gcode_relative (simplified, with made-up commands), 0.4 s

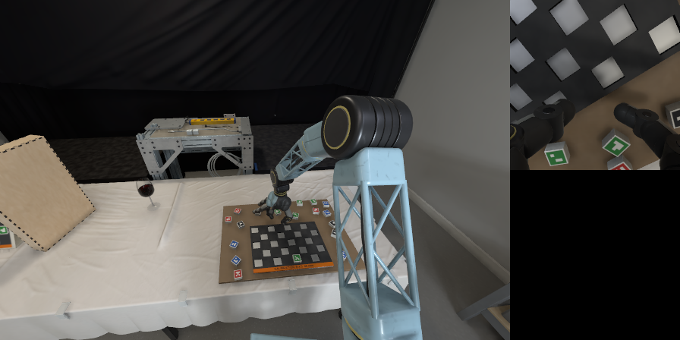R 666 144 829, 0 0 -100, 46 89 0, 41, tips 0 -34 176, 30 121 160, 0 31 178, -30 124 157. Base. Head 5 35. Camera 27 210 1584, 81 6 -58, 8 -100 0

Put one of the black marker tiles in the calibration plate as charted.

G91 G1 X87.2 Y42.4 Z-5.0 A0.1 B0.3 C25.8 S41.4
M100 (index) 0.0 1.0 -0.5
